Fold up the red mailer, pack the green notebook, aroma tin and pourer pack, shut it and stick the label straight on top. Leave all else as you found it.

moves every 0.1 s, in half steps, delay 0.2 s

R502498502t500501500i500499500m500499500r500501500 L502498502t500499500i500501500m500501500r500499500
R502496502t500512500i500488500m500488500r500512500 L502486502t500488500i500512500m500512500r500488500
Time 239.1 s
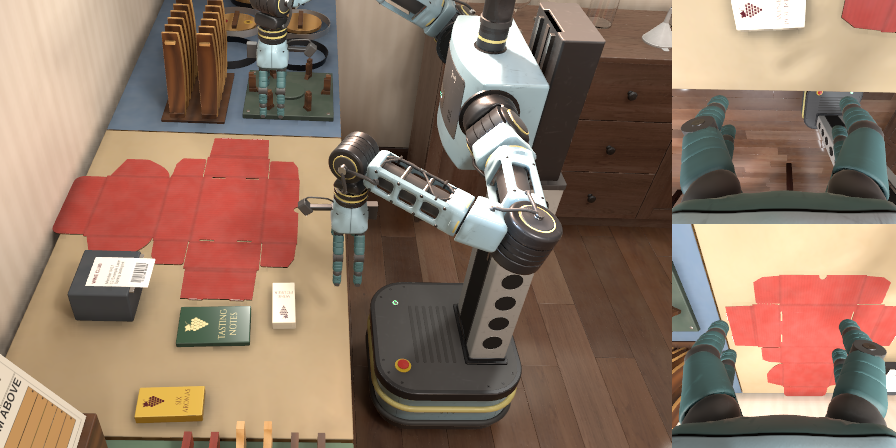C540 R475680576500600500502500400112t519434631i519566631m481566631r481434631e525631634 L515707481500600500498500600112t519566631i519434631m481434631r481566631e585667454

R502494502 L502468502
R504492502t500511500i500489500m500489500r500511500 L502462502t500489500i500511500m500511500r500489500
Rt500510499i500490499m500490499r500510499 Lt500489500i500511500m500511500r500489500
Rt500511500i500490500m500490500r500510500 Lt500489500i500511500m500511500r500489500
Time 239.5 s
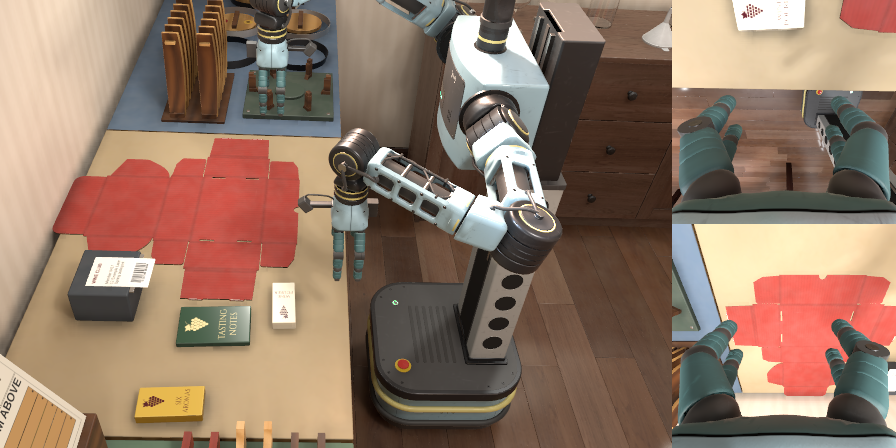C540 R475679576500600500502500400093t519446631i519555632m481555632r481445632e525630634 L515703481500600500498500600093t519554631i519445631m481445631r481555631e584666454

Rt500511500i500489500m500489500r500511500 L502494502t500489500i500511500m500511500r500489500
Rt500512500i500489500m500489500r500511500 Lt500489500i500511500m500511500r500489500
Rt500512500i500489500m500489500r500511500 Lt500489500i500511500m500511500r500489500
R502500504t500512500i500489500m500489500r500511500 Lt500489500i500511500m500511500r500489500
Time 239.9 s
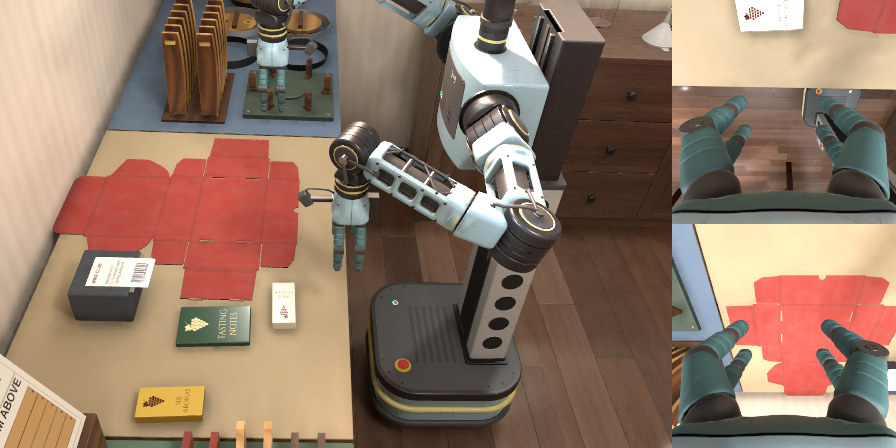C540 R475678576500600500502500400072t519457631i519545631m481545631r481455631e525630634 L515702481500600500498500600072t519543631i519455631m481455631r481545631e584666454

Rt500512500i500489500m500489500r500511500 Lt500488500i500511500m500511500r500489500
Rt500505500i500488500m500488500r500512500 L502498504t500488500i500512500m500512500r500488500
Rt500505500i500495500m500495500r500505500 L504496504t500487500i500512500m500512500r500488500
Ri500494500m500494500r500506500 Lt500487500i500513500m500513500r500487500
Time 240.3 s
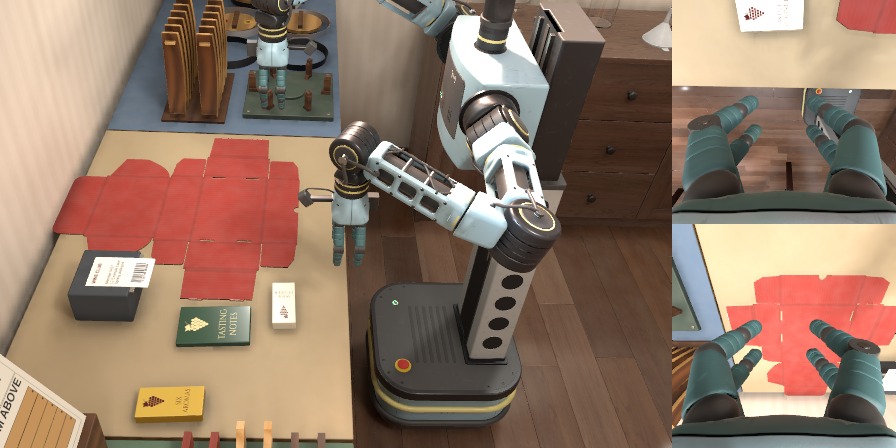C540 R475679576500600500502500400046t519471631i519533632m481533632r481467632e525630634 L515702481500600500498500600046t519530632i519467632m481467632r481533632e584666454

Rt500505499i500495499m500495499r500505499 Lt500488499i500513499m500513499r500487499
Rt500509498i500488497m500488497r500512497 Lt500494499i500512499m500512499r500488499
Rt500501500i500499500m500499500r500501500 Lt500496500i500506500m500506500r500494500
Rt500498500i500501500m500501500r500499500 Li500505500m500505500r500495500
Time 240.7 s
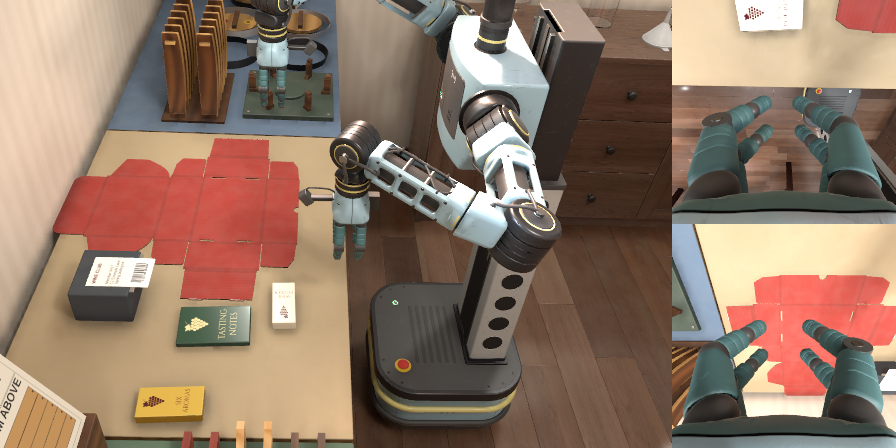C540 R475679576500600500502500400034t519475631i519526631m481526631r481474631e525630634 L516701481500600500498500600017t519515631i519481631m481481631r481519631e584666454

Rt500495501 Lt500494498i500507497m500507497r500493497
Lt500498499i500503499m500503499r500497499 B499501500
Lt500501500i500501500m500501500r500499500 B496510499
Lt500502501 B490523499
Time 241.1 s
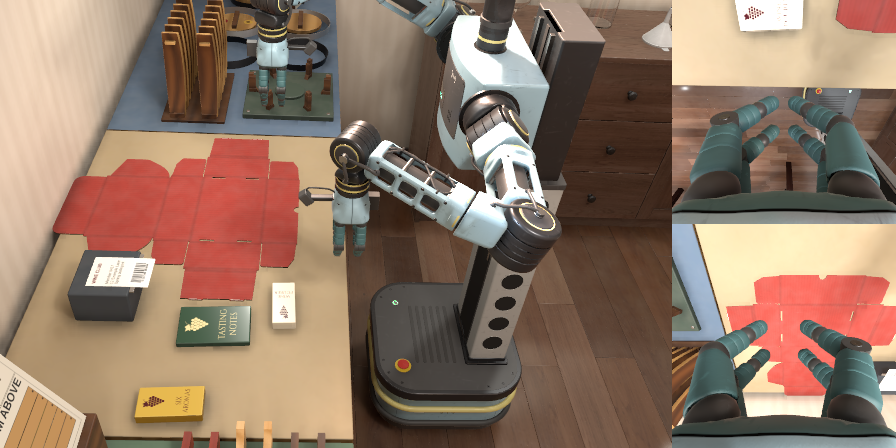C540 R475679576500600500502500400034t519475631i519525631m481525631r481475631e525630634 L516701481501600500498500600004t519510630i519489630m481489630r481511630e584666453

B485534498
B484537498
B487531499
B493517500
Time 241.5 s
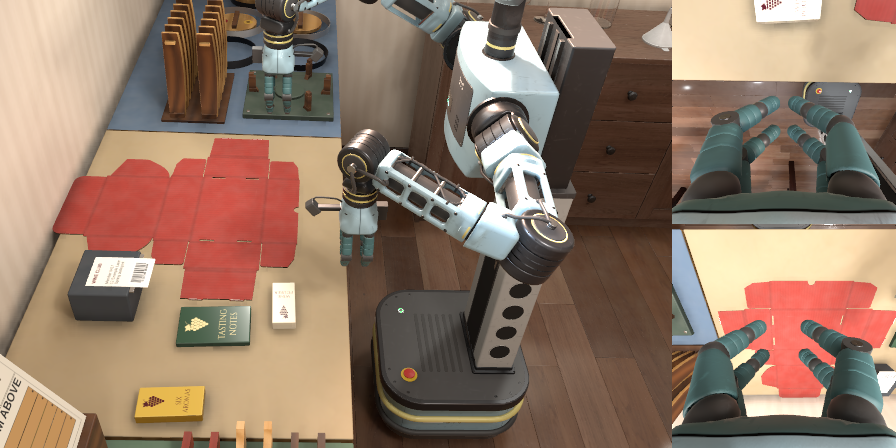C540 R480679566500600500502500400035t519474631i519525631m481525631r481475631e529630626 L520701472500600500498500600007t519512631i519488631m481488631r481512631e588666445

hold
hold
hold
hold
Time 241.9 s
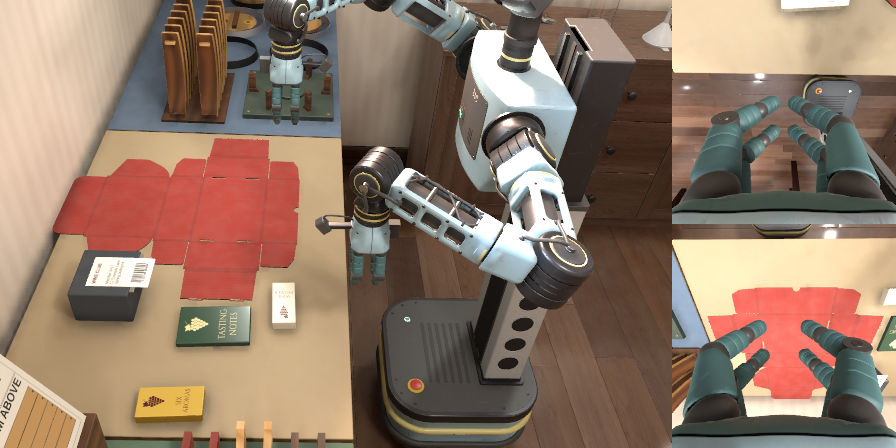C540 R483679559500600500502500400035t519474631i519525631m481525631r481475631e533630618 L523701465501600500498500600007t519512631i519488631m481488631r481512631e591665437

hold
hold
hold
hold
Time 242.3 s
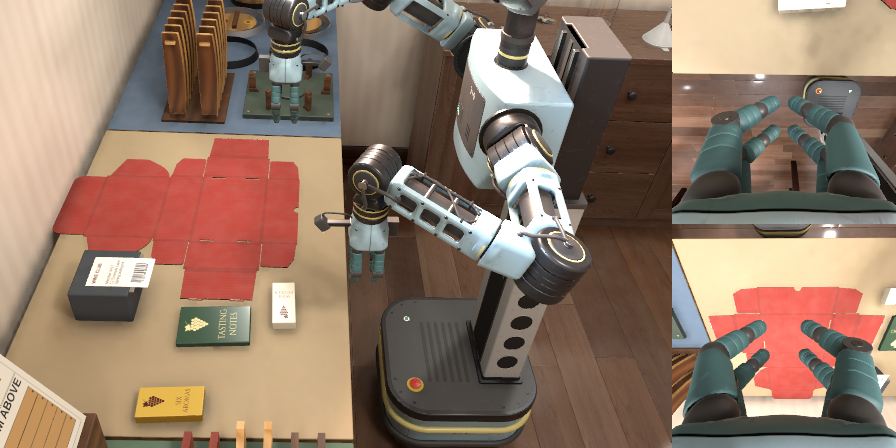C540 R483678559500600500502500400035t519474631i519525631m481525631r481475631e533630618 L523701465500600500498500600007t519512631i519488631m481488631r481512631e591666437

hold
hold
hold
hold
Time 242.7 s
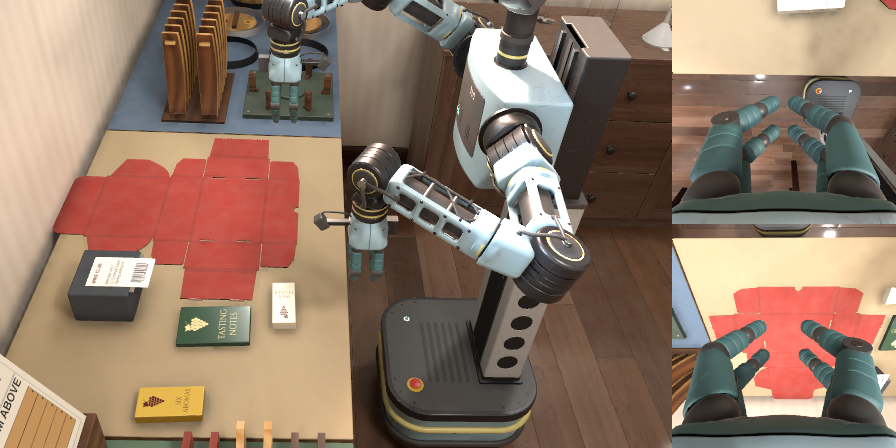C540 R483679560500600500502500400035t519474631i519525631m481525631r481475631e533630618 L523701465501600500498500600007t519512631i519488631m481488631r481512631e591666437

hold
hold
R502500500498496500500
R500504492492490500500
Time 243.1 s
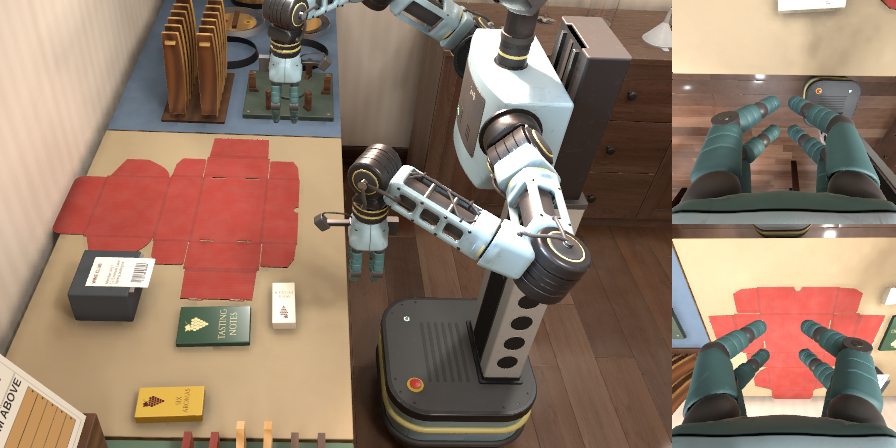C540 R483679560500600500502500400035t519474631i519525631m481525631r481475631e533630618 L523701465500600500498500600007t519512631i519488631m481488631r481512631e591666437

R497510480484480501500
R495514470476468501500e492512504
R490516458468456503500e490516506
R486518449458446506500e488520509
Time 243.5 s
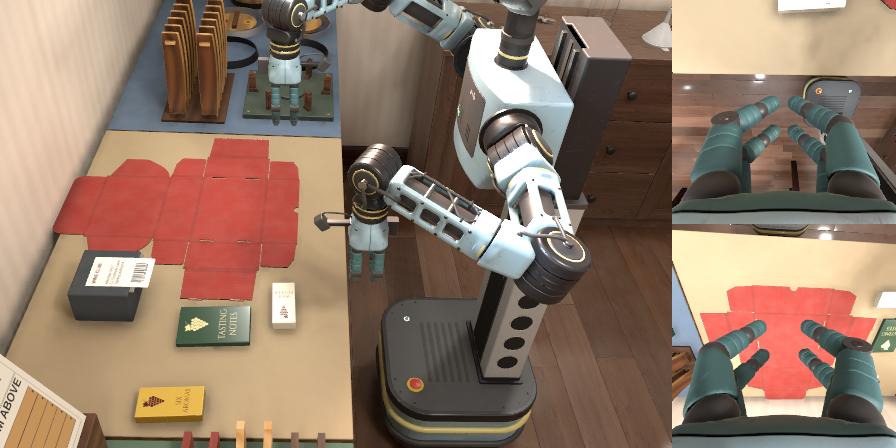C540 R482680557501600494511493401035t519474631i519525631m481525631r481475631e532632619 L523701465500600500498500600007t519512631i519488631m481488631r481512631e591666437

R481516439450438512500e487526515
R475514431441432521500e485530519
R469508425435428533500e483534521
R461500424430428545500e483538525
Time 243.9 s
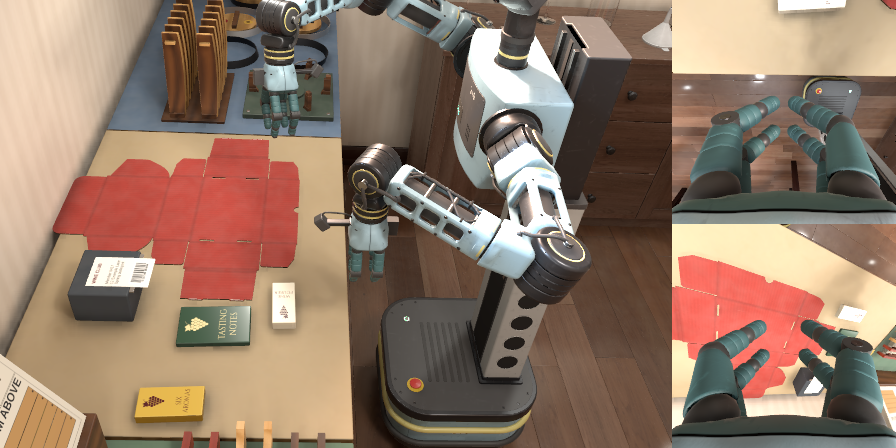C540 R480683548502596474538475411035t519474631i519525631m481525631r481475631e530634620 L523701465500600500498500600007t519512631i519488631m481488631r481512631e591666437

R449490428428434557500e481544527
R437482437427442571500e479548529
R424476449430452585500e483550533
R409472468436466597500e485552533
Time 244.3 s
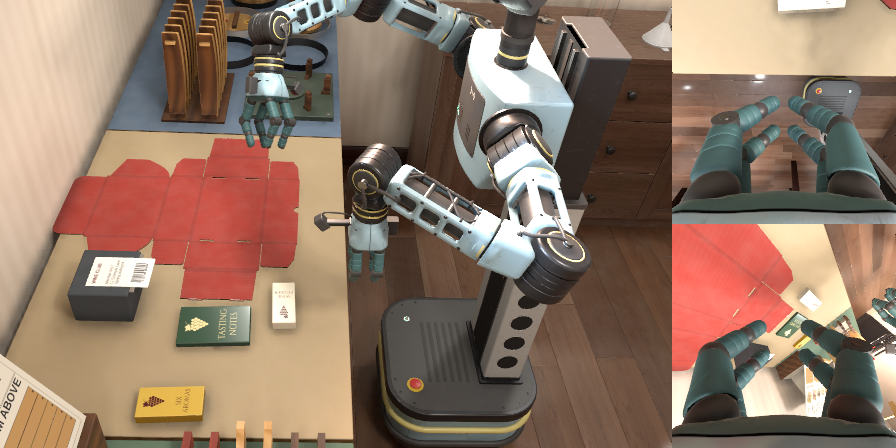C540 R473682535498580440575461446035t519474631i519525631m481525631r481475631e528639623 L523701465500600500498500600007t519512631i519488631m481488631r481512631e591666437

R395468487442484605500e485556533
R382470505451506606500e487562531
R367482530458532600500e489566526
R357504562474558589500e491570524
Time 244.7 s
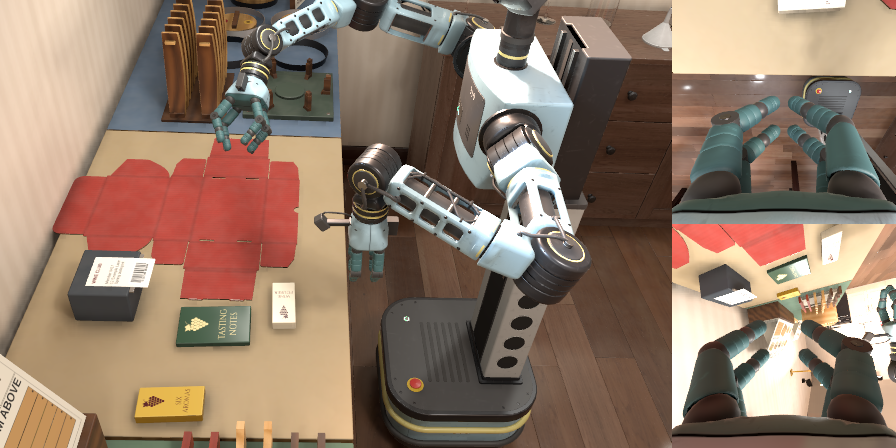C540 R458677528480548415596492473035t519474631i519525631m481525631r481475631e525647628 L523701465500600500498500600007t519512631i519488631m481488631r481512631e591666437

R350520601485584565500e493568522
R360514636483606525500e497556524
R383502661469616481500e503542530
R421508670458614446500e503528528
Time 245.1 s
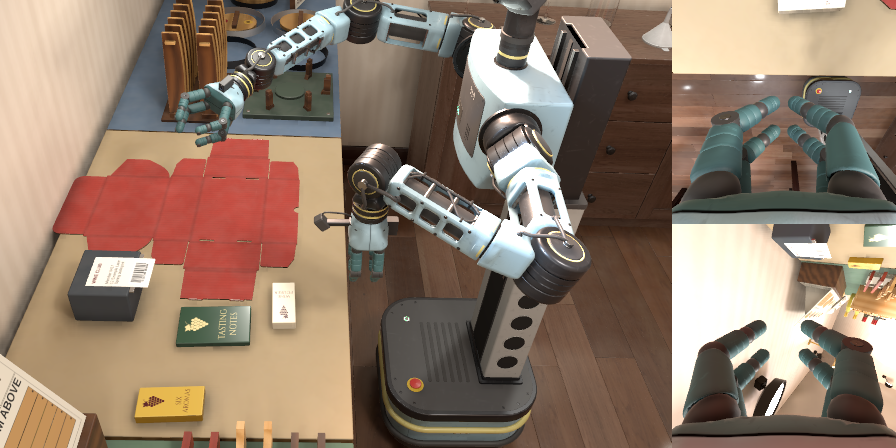C540 R431676540434514427574527438035t519474631i519525631m481525631r481475631e524659633 L523701465500600500498500600007t519512631i519488631m481488631r481512631e591666437

R467534662457602422500e503518528
R512560640462586408500e505518528
R549576610472566403500e505512524 Le498494500
R572584597486548405500e505516524
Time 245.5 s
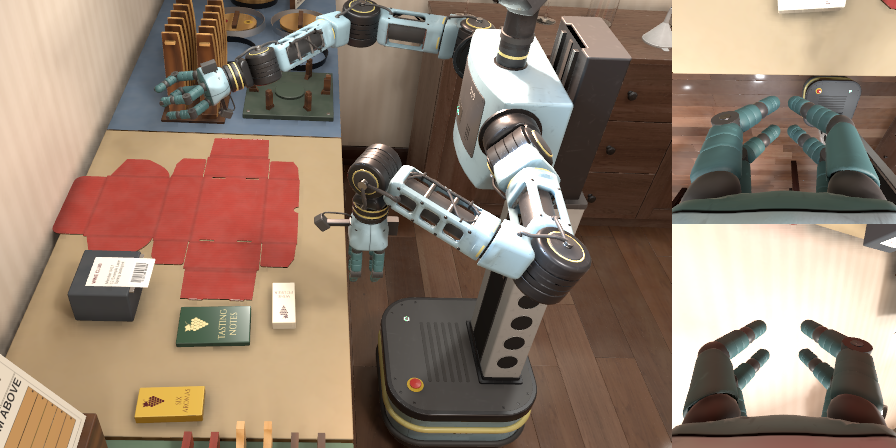C540 R420678564410525465535496406035t519474631i519525631m481525631r481475631e524663637 L523701465500600500498500600007t519512631i519488631m481488631r481512631e591666437

R577588605506530416500e507516530
R563588623523514431500e512522538
R546578630532504449500e512524536
R531564619532498463500e511526530
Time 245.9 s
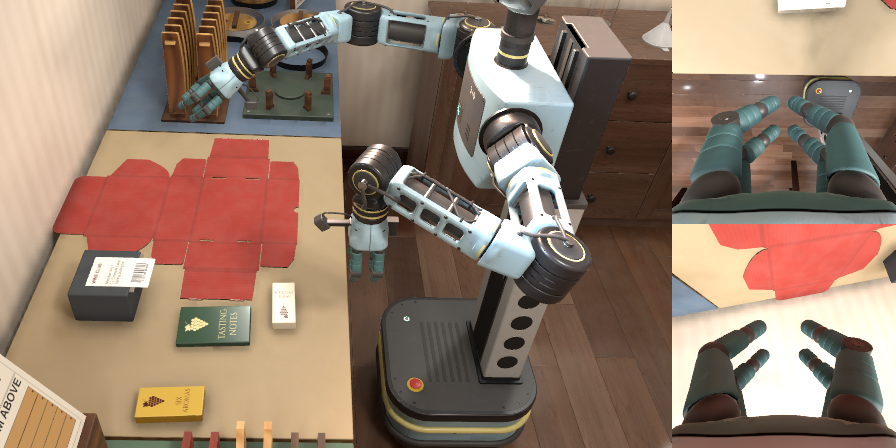C540 R430693581425565486502481402035t519474631i519525631m481525631r481475631e525665642 L523701465500600500498500600007t519512631i519488631m481488631r481512631e591666437

R522546593527496473500
R517530561517496483500
R509516534
R505506516504500496500
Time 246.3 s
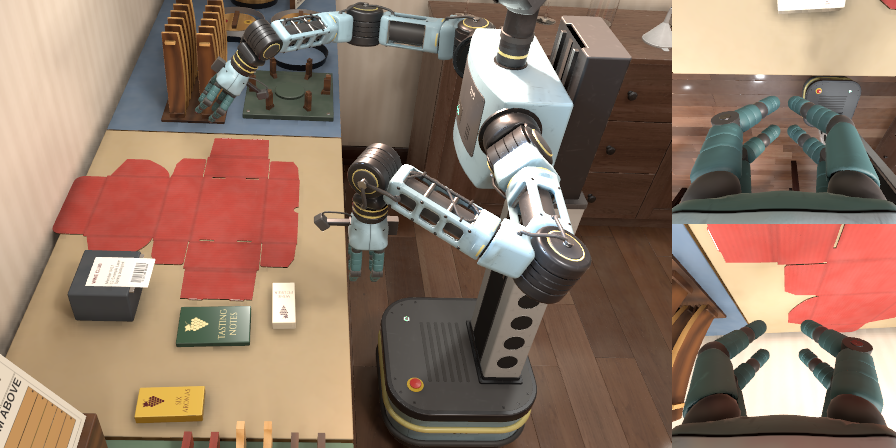C540 R435703599440580497501497400035t519474631i519525631m481525631r481475631e527669648 L523701465500600500498500600007t519512631i519488631m481488631r481512631e591666437

hold
hold
hold
hold
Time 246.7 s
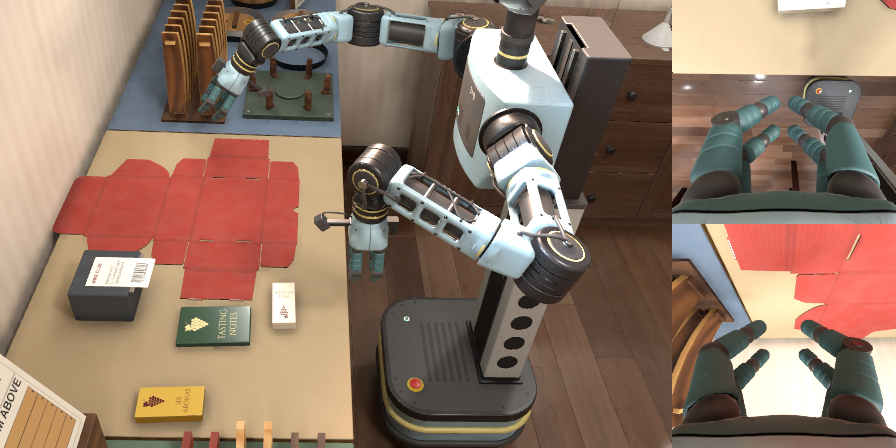C540 R436705602443582499502500400035t519474631i519525631m481525631r481475631e528669649 L523701465500600500498500600007t519512631i519488631m481488631r481512631e591666437

hold
R504498504
hold
R504498504
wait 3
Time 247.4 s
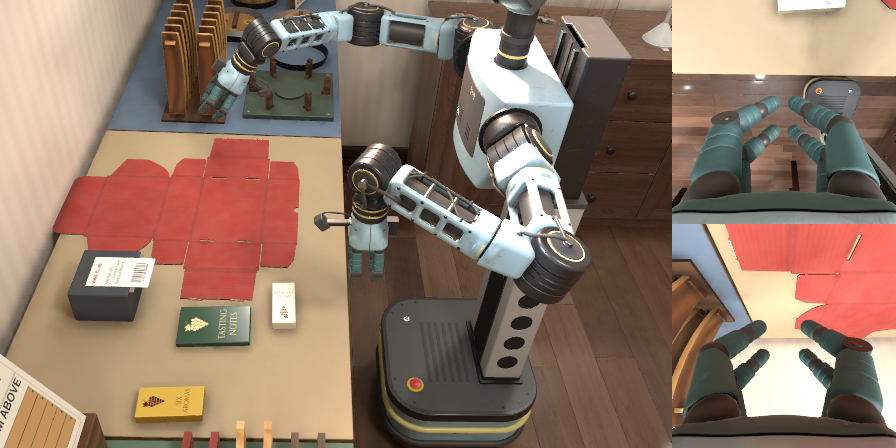C540 R436705602443582499501500400035t519474631i519525631m481525631r481475631e528669649 L523701465500600500498500600007t519512631i519488631m481488631r481512631e591666437

L498500498502498502500
L492502492504494506500
L483504485508490510500
L473508477513484515500
L463512472517480519500
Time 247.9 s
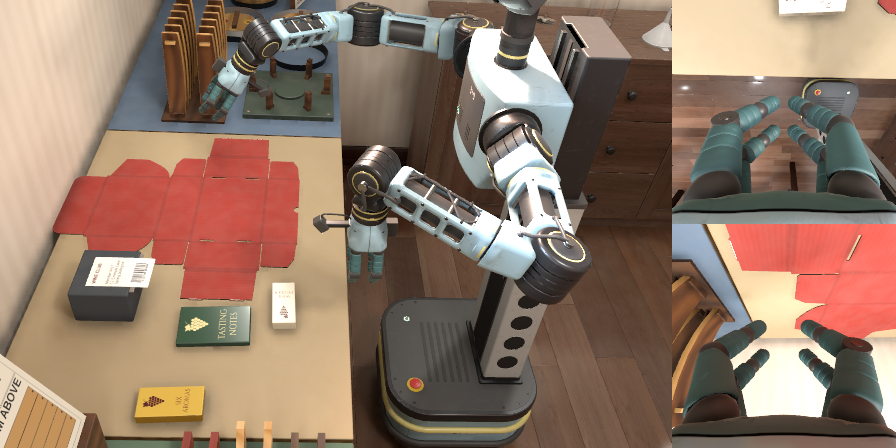C540 R436705602443582499502500400035t519474631i519525631m481525631r481475631e528669649 L521702464498600502496498600007t519512631i519488631m481488631r481512631e592667437

L450516466521476525500e512532503
L440522463523472529500e504552506
L428528461527470533500e500566508
L416534466530472537500e492568510
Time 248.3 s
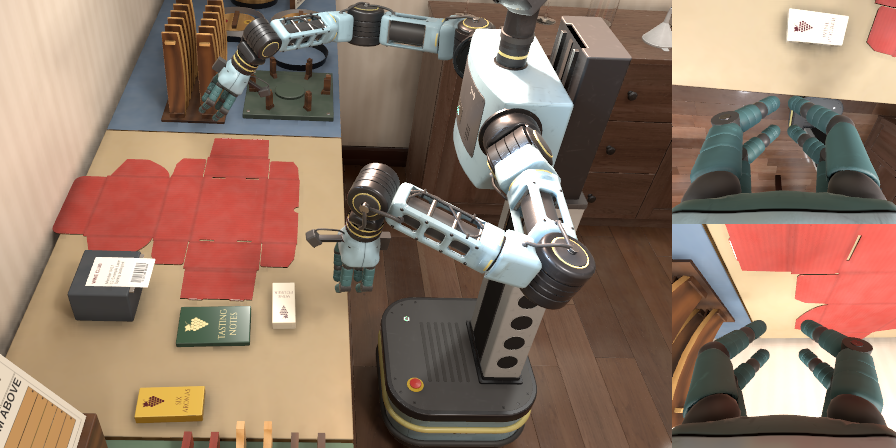C540 R436705602443582499502500400035t519474631i519525631m481525631r481475631e528669649 L515704459488599510486488598007t519512631i519488631m481488631r481512631e594669437

L403540474530474539500e481574515
L389542485530476541500e467576519
L376540501530478541500e451574524
L363538522528482541500e435570529
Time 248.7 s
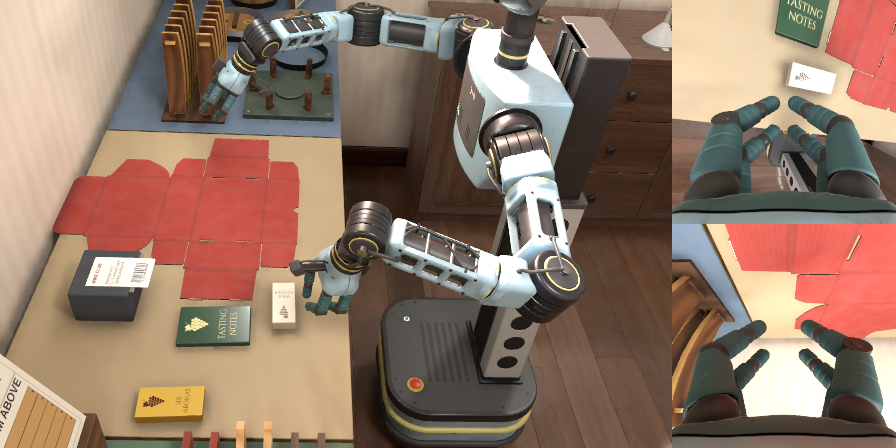C540 R436705602443582499502500400035t519474631i519525631m481525631r481475631e528669649 L501709454467592523475469592007t519512631i519488631m481488631r481512631e593679438

L352530544522490541500e417560534
L355520572509498534500e406546538
L372510602493508524500e399522536
L395502623479514515500e397502536
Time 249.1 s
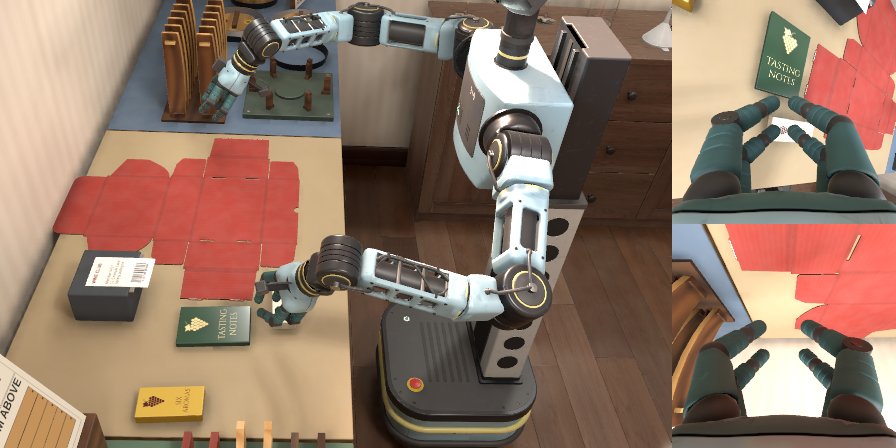C540 R436705602443582499501500400035t519474631i519525631m481525631r481475631e528669649 L479716457447579532476450583007t519512631i519488631m481488631r481512631e584690442

L412492632468516509500e399484534
L423482627464516508500e401472536
L433472615460516510500e405460536
L440464601458514512500e417452534
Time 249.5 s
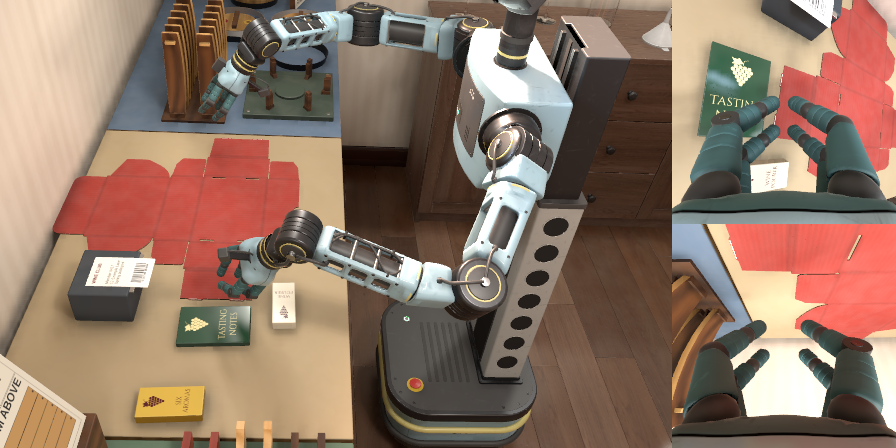C540 R436705602443582499501500400035t519474631i519525631m481525631r481475631e528669649 L459717477444578526486460591007t519512631i519488631m481488631r481512631e564691449

L448458584457512516500e427446531
L455456566459510516500e439446529
L462456552463508516500e449448526
L470458537469506515500e459454522
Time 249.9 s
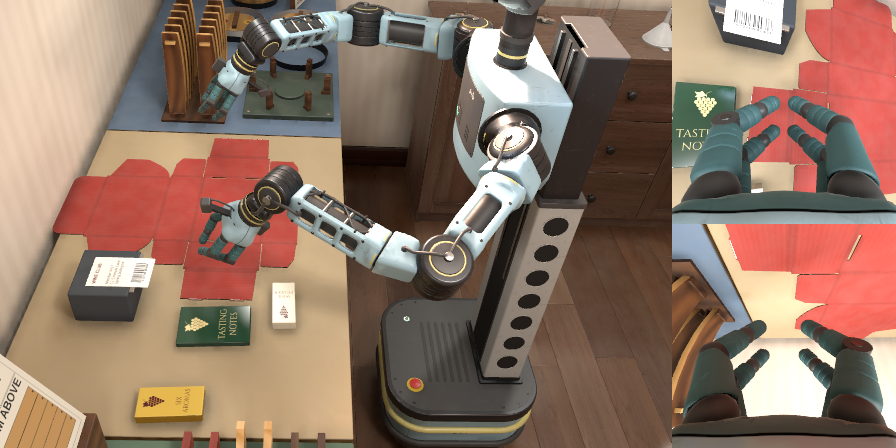C540 R436705602443582499501500400035t519474631i519525631m481525631r481475631e528669649 L451712490441579514494479597007t519512631i519488631m481488631r481512631e554686453

L477464527473502513500e471462517
L485472519480502511500e479470513
L492480510
L498488504494500504500
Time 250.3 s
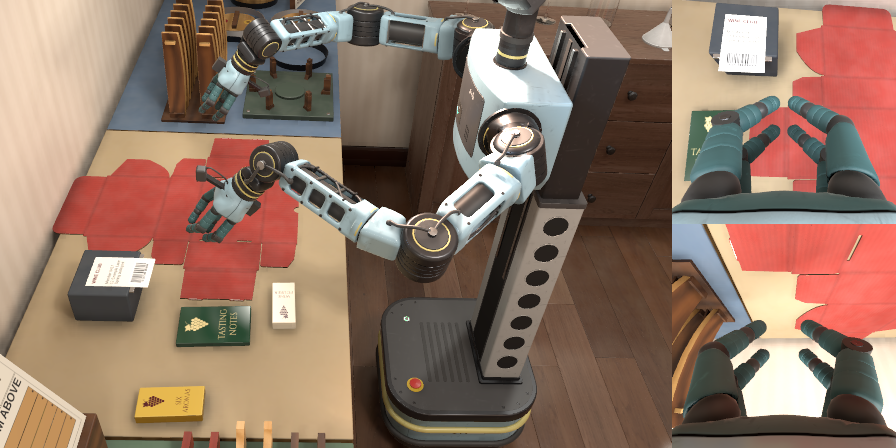C540 R436705602443582499501500400035t519474631i519525631m481525631r481475631e528669649 L445706496435576502498496600007t519512631i519488631m481488631r481512631e547678457

L500494502
hold
hold
hold
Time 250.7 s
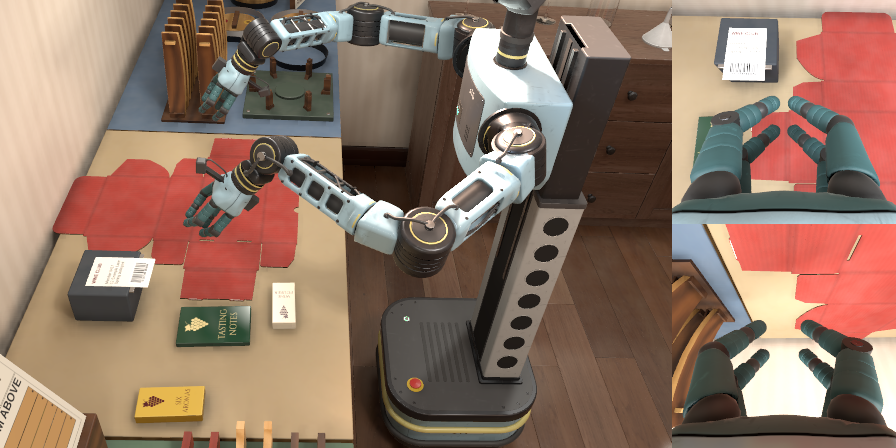C540 R436705602443582499502500400035t519474631i519525631m481525631r481475631e528669649 L444704496433574499498500600007t519512631i519488631m481488631r481512631e546676457

R490540508 L476538497
R475582515 L450578492498502500500
R463614520 L429610489
R457618518 L423618489
R459604514 L432608491
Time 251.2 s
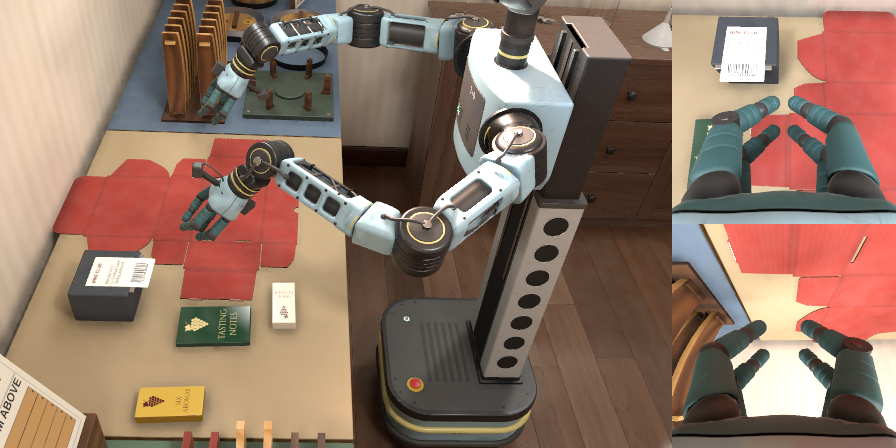C540 R434712603443582499501500400035t519474631i519525631m481525631r481475631e527673647 L440711496433574499499500600007t519512631i519488631m481488631r481512631e543679462

R462584508 L446590494e465526562
R474562505 L466568497e474516547
R486544503 L482546499
R494532502 L492532500
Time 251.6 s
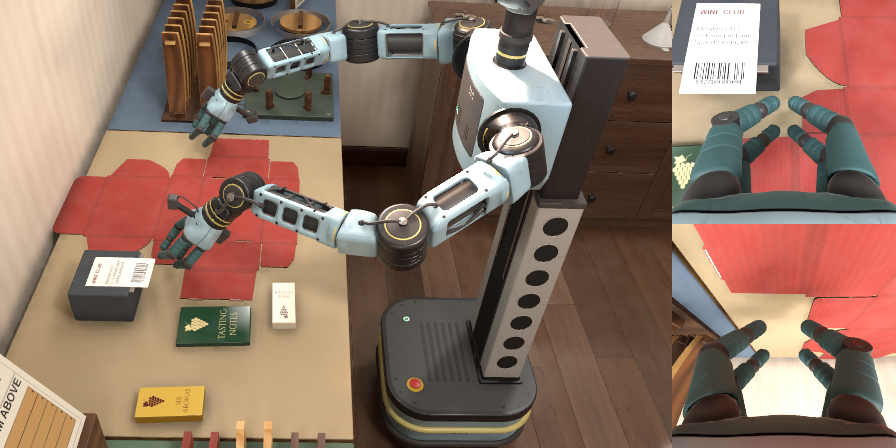C540 R427727605443582499502500400035t519474631i519525631m481525631r481475631e526678642 L429726494434575499499500600007t519512631i519488631m481488631r481512631e539683469

R498524500 L498524500
R500518500 L500518500
hold
hold
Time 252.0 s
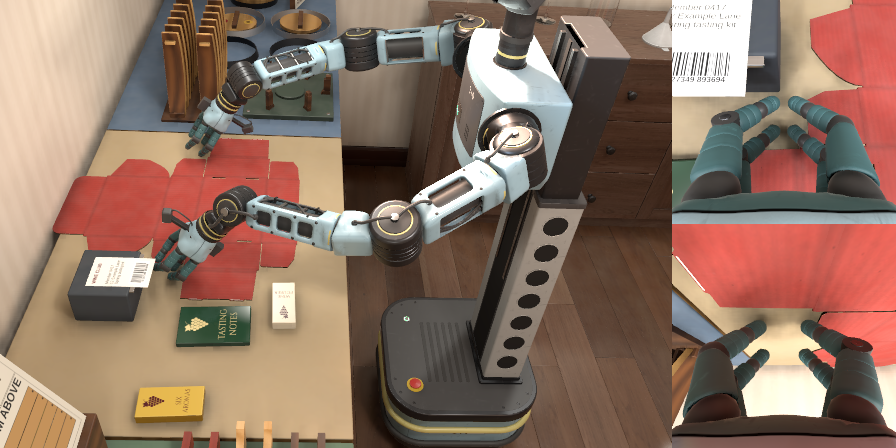C540 R425733605443582499502500400035t518474631i519525631m481525631r481475631e526681638 L427733494433574499499500600007t519512631i519488631m481488631r481512631e537685473

hold
Ri500501501
Rt501501500
R508510498 L508508504
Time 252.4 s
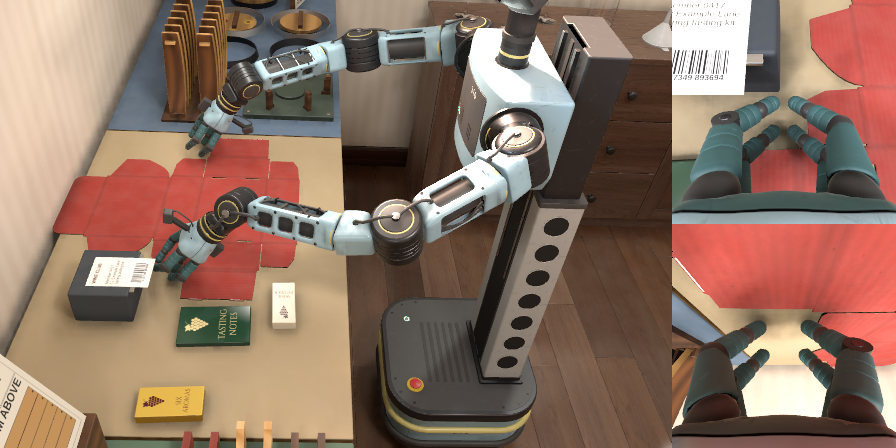C540 R425733605442582499501500400035t518474631i519525631m481525631r481475631e526681637 L427733494433574499499500600007t519512631i519488631m481488631r481512631e537685473

R520506489 L520504511r500501501
R536504496 L535500525m500500501r500501501
R549502518 L546500542
R558502544i500503501 L554500556
R567504563t500500501 L563502565
